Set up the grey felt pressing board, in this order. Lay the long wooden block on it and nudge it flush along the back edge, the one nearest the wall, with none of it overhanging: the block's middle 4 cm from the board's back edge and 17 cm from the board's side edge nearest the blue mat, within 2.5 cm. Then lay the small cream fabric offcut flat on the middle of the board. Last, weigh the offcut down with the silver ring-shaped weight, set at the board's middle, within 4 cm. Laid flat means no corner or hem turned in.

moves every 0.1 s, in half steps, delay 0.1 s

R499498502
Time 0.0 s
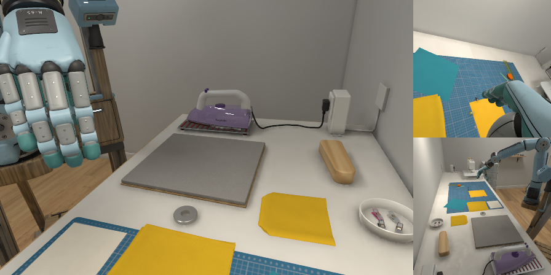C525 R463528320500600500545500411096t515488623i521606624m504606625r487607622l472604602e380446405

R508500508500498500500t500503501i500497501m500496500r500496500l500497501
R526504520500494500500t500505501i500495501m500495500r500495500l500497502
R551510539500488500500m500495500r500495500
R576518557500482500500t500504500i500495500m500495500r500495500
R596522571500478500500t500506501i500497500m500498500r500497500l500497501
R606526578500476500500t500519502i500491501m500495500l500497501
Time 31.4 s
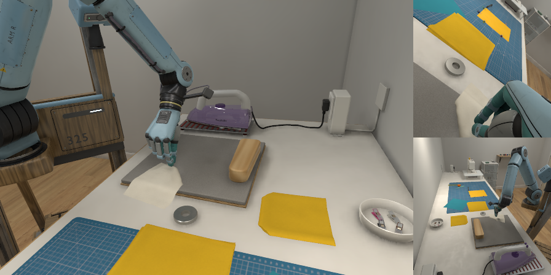C525 R472586401500600500466500406000t515541624i516553626m507544568r490541561l479540555e425464394

R477536475
R489538488t500504499i500499500
R495532497m500500502r500500501l500500501
R498520500r500500502l500499502
Rt501506498i501497499m500500501r500500501l500500501
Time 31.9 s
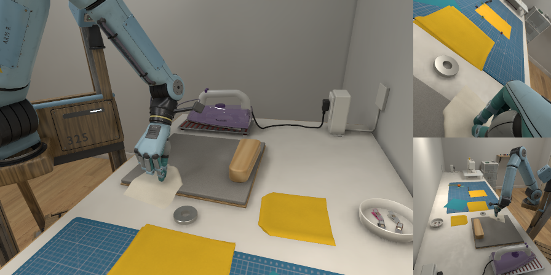C525 R467593395500600500466500406000t514540624i517551626m507544569r490541561l479540555e426465391

R498500500m500500499
Rr500500499l501500499
Rt501504499i500498499
Ri500499499
Rt500503499m500500501
R500500500t500503499i500502500m500500502r500500501l500500501
R500502500m500500503r500500502l500500502
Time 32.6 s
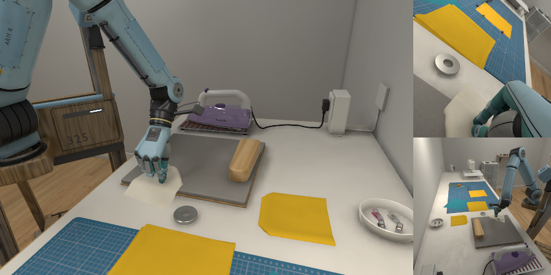C525 R467594395500600500466500406000t514539624i518550625m507544569r490541561l479540556e427466391

R501502504
R510502514t501506498i500498499
R521500526t501510497i501494498m500500498r500500499l500500499
R534502537m500500497r500500497l500500498
R542500545m500500497
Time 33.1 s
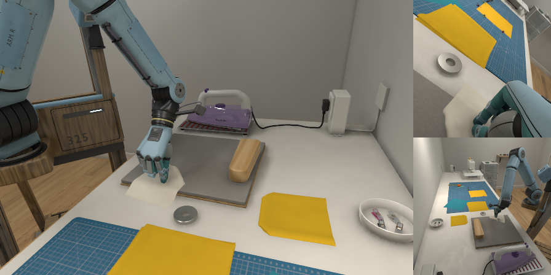C525 R469595396500600500466500406000t514540624i518550625m507544571r490541563l479540557e429467392

R546500550t502509498i500494498m500500497r500500497l501501498
R546500552t502509498m500500497r500501497l501501498
R546502552m500500497l500501498
R548502552m500500497l500501498
R548502552i501491497r500501499
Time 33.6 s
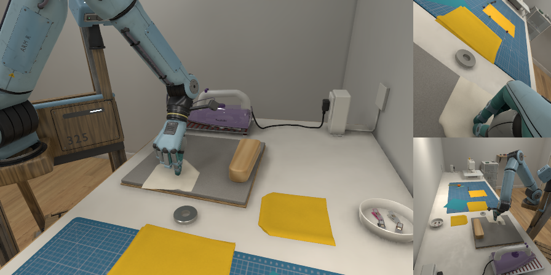C525 R478595406500600500466500406000t513542624i517551626m507544566r490541559l479541554e435472395

R548500552t503508498
R546500552
R546500550m500501500
R540502545
R535502539
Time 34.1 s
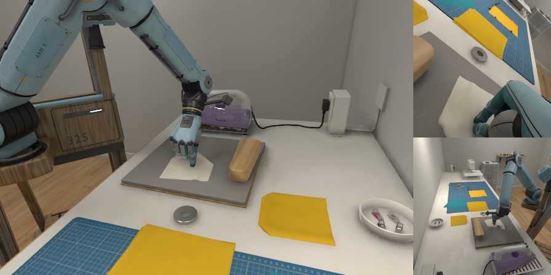C525 R488595416500600500466500406000t513542624i517552626m507544564r490542558l479541553e442478399

R523502525
hold
hold
hold
hold
R502500510
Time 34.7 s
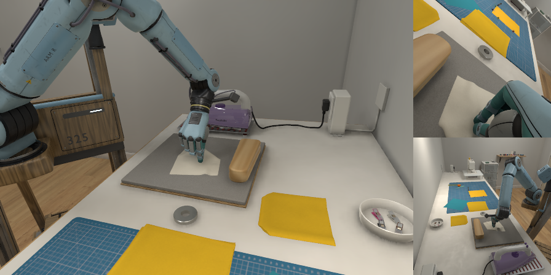C525 R493595421500600500466500406000t513543624i517552626m507545564r490542558l479541552e445481402

R508500525
R517500541
R522502554
R523500560
R524500564
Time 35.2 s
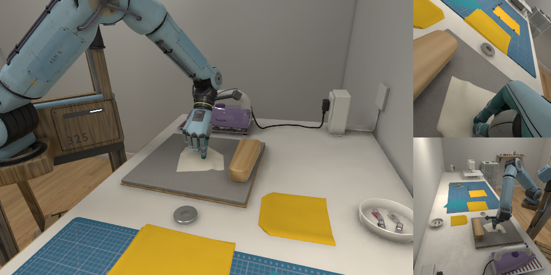C525 R496595428500600500466500406000t513542625i517552626m507545564r490542558l479541552e448483405

R525500566
R525500566
R525502566
R525500566
R525500566
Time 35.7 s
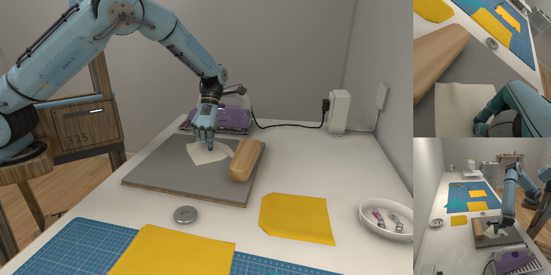C525 R501595441500600500466500406000t513542625i517552626m507545564r490542558l479541552e452489412

R525500566
R525500566
R525500566
R524502562
R520500555
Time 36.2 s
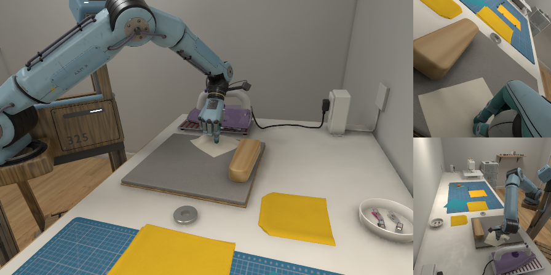C525 R507595455500600500466500406000t513542625i517552626m507545564r490542558l479541552e456496421

R514500540
R506500525
R502500510
hold
hold
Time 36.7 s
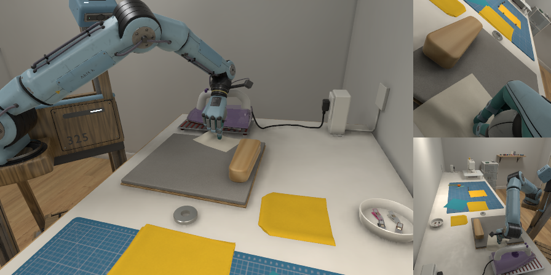C525 R510595461500600500466500406000t513542625i517552626m507545564r490542558l479541552e458501427

hold
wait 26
R498486499
R494474493
R482470478
R469478460t502509497
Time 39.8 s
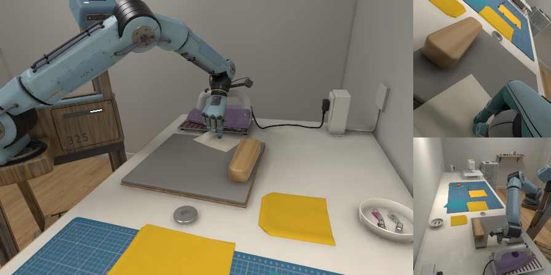C525 R509593461500600500466500406000t513542625i517551626m507545564r490542558l479541552e457500427

R462492450
R465504453t502506498i500494498
R475516467t502504499i500497499m500499503r500499502l500499502
R486524485t502504499m500499504r500499503l500499503
R495520495t502504498m500499505r500499504l500499503
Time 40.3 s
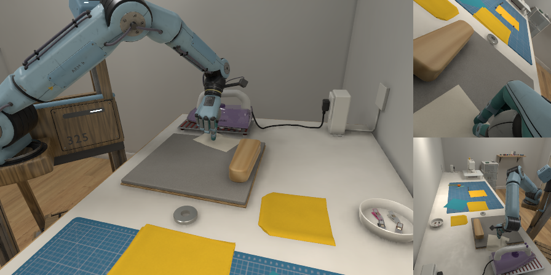C525 R504592453500600500466500406000t513541625i517551626m507545565r490542558l479541553e454493420

Rt502504498i501498499l501499502
Rm500500502r500500502l501499502
Rt502509497i501493497m500500499r499500500l501500500
Ri501493497m500500497r499501498l500501498
Rr500500497l500500498
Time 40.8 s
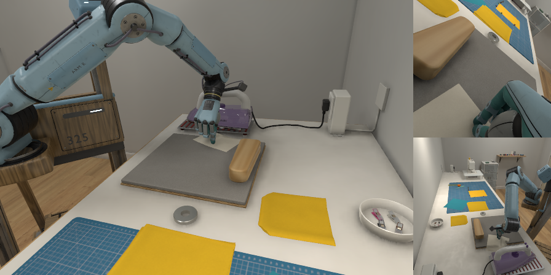C525 R503595452500600500466500406000t513540624i518549625m507544569r490541562l479540556e455494419

Rt503510498i501494498m500500497r500500497l500500498
Rm500501498r500501497l500501498
R498500500t503511498i500493498m500501498r500501498l500501498
Rt503512497i500492497
R499500504t503511497
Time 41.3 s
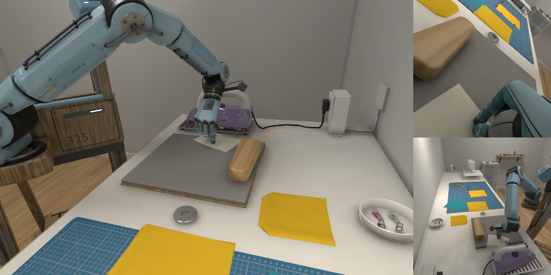C525 R503594452500600500466500406000t513541625i517551625m507545565r490542558l478541553e455494419

R501500512r500501499
R505500519
R507500527
R509500529
R509500529
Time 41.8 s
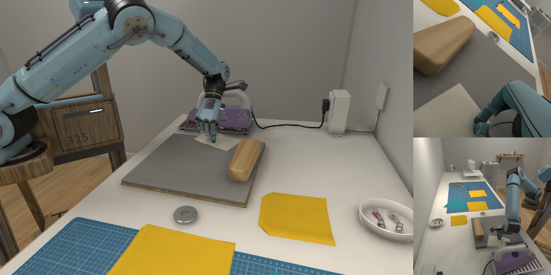C525 R504595455500600500466500406000t512543625i517552626m507545565r490543557l478541552e456495421

hold
R497500497
R487500474
R481500459
R480500453
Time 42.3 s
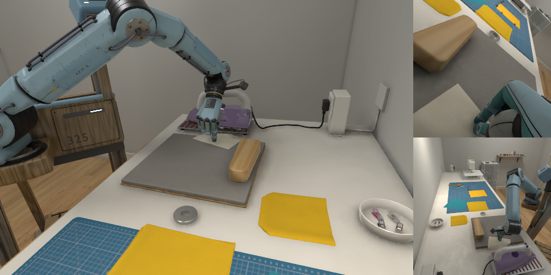C525 R504595456500600500466500406000t512542625i517552626m507545565r490543557l478541552e456497422

R479500452
R479500450
R479500450
R478500446
R474500438
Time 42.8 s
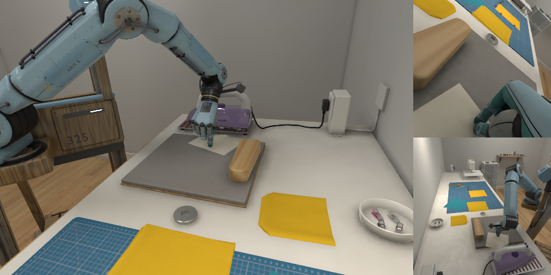C525 R501595446500600500466501406000t512542625i517552626m507545565r490543557l478541552e454491415

R472500431
R469500427
R469500425
R469500425
R469500425
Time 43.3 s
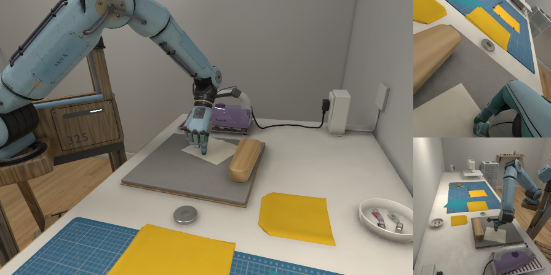C525 R495595431500600500466501406000t512542625i517552626m507545565r490543557l478541552e449485406

R469500425
R470500429
R471500435
R477500450
R486500470
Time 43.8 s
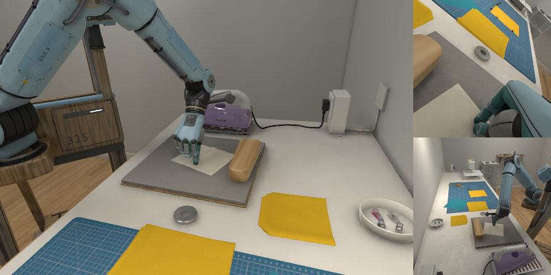C525 R489595417500600500466500406000t512542625i517552626m507545565r490543557l478541552e444479398

hold
hold
hold
hold
hold
hold
R498500500
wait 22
R498482500
R500466500i502490497
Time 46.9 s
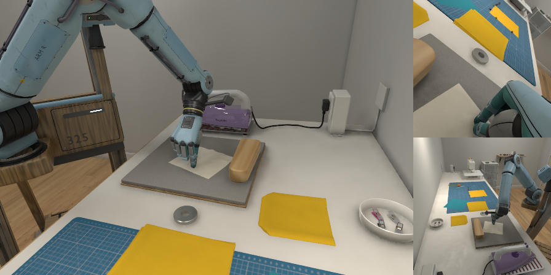C525 R488595414500600500466500406000t512542625i517552626m507545565r490543557l478541552e442478396

R499444494t503498500i500501500m500499502r500499502l500500501
R499434486t502477502i498522502m500499505r499500504l500500503
R497436472500494500500t502466500i498534501m500499508r500499504l500499503
R496446460498486500500t501467499m499500507r500497505l501498505
R495466448498474500500i500522497r500498504
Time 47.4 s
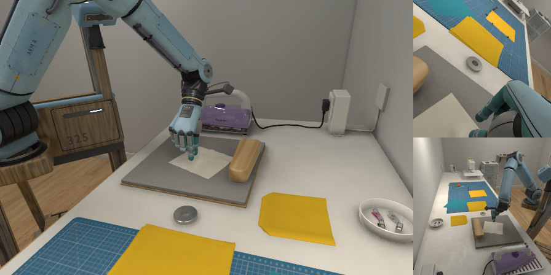C525 R488585412500600500466500406016t514524627i515568629m507543570r490542561l478541555e436473395

R494482444498464500500
R494492437498456500500m500500501r500500502l500500502
R496496437500454498500r500500502
R496498435500454498500
R494498436500454498500
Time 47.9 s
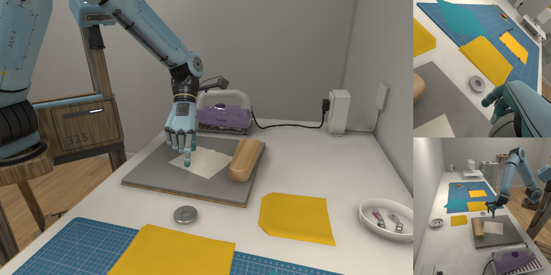C525 R487581400500600499491499400048t515504625i515590626m506544574r490540565l478539559e427466390

R494498436498454500500
R494498436498454500500
R494502437498454500500
R495506439498456499500
R495512441498460499500
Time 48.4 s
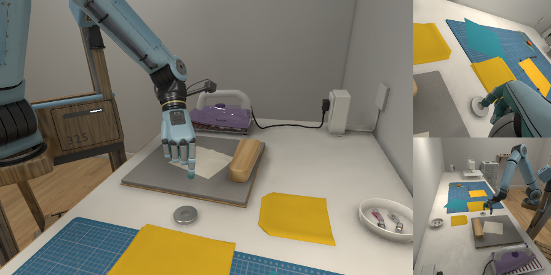C525 R486581386500600499524499403048t515504625i515590626m506544574r490540566l478539560e417461385

R495518439500466498500
R493532434500478500500
R492544428
R494546436
R495540450
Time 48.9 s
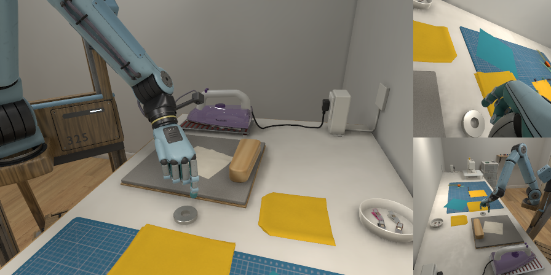C525 R486586372500600498545498411048t515504625i515590626m506544574r490540566l478539560e413461379

R497524470
hold
hold
hold
R500508502
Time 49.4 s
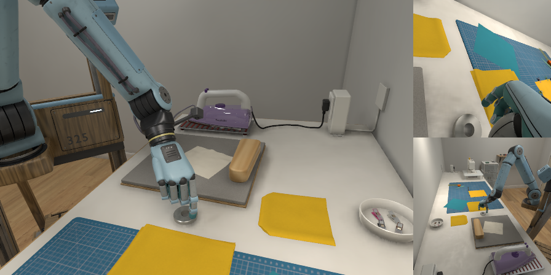C525 R485592365501600498545498411048t515504625i515590626m506544574r490540566l478539560e415464374

R501520504
R501530504
R501530504
R499528502
R498524500
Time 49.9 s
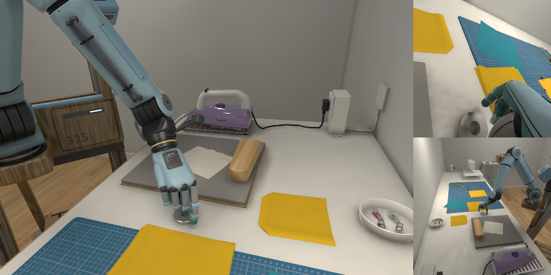C525 R485596366500600498545498411048t515504625i515590626m506544574r490540566l478539560e419466373

R498516500
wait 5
R499500502
hold
Ri500499500
Rt500504500i500496500
hold
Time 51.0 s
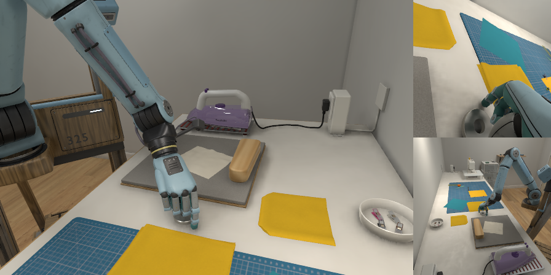C525 R485599366500600499545499411047t515504625i515589626m506544574r490540566l478539560e421468371

Ri500496500
Rt501504500i500496500
Ri500496500
Rt501504500i500496500
Rt500504500i500495500
Rt500504500
Rt500505500i500495500
Ri500500499
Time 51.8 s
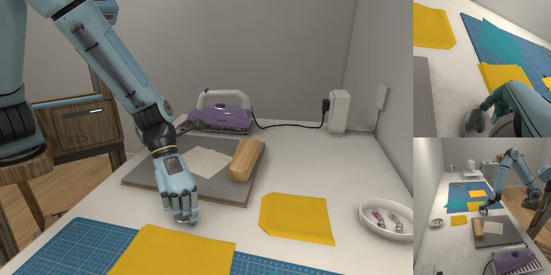C525 R485599366500600499545499411039t515508624i515579626m506544574r490540566l478539560e421468371

Rt500505500i500501500
Rt500505500
Rt500505500
Rt500505500
Rt500505500
R500498500t500501500i500499500
Rt501509500i501491499m500500499r500500499l501500499
Rt501517498i501483497m500500497r500500497l501500497
Rt502523497i502479496
R498500500m500500497r500500497l501500497
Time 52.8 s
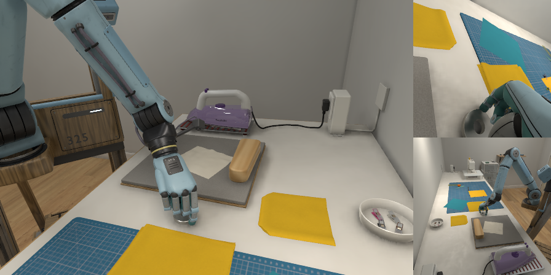C525 R485599366500600499545499411033t515512624i515577625m506544573r490540565l479539559e421468371

Rt501524496i502479496m500500497r500500497l501500497
Rm500500497
Rm500500497r500500497l500500498
Rm500500497r500501497l500500498
hold
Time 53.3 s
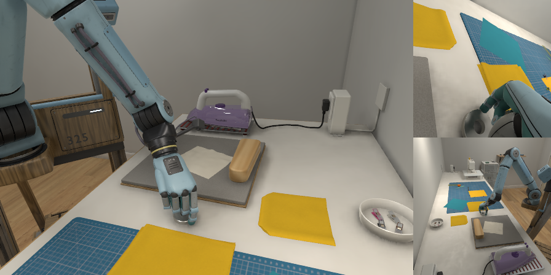C525 R485599366500600499545499411032t515513624i515576625m506544568r490540561l479539555e421468371

Rm500500497r500501498l500501498
hold
Rm500500497r500501498
hold
Ri503478495m500501498r499501499l500501499
R498488500
R500470500
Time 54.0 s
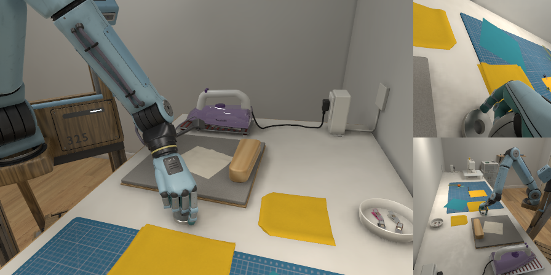C525 R485599366500600499545499411032t515513624i515576625m506544563r490541557l479540552e421468371

R499446504r500502499l500501499
R501426514
R503426536
R507440568
R511462600
